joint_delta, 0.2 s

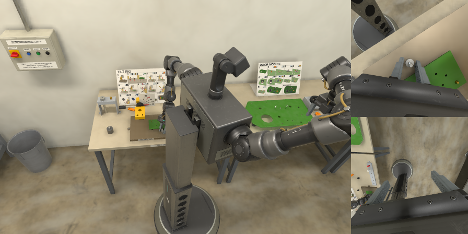R joints -23 147 57 110 -84 53 153, 409 -285 652, 0 0 -100, 0 -100 0, 110. L joints 18 76 -122 116 -3 -28 -53, -57 421 37, -30 -17 -94, -48 88 0, 29. Torso joints 916. Base. Camera -437 -649 1341, 29 64 -71, 92 -39 3

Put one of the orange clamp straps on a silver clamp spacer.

L502513500516498495495500 B500500500
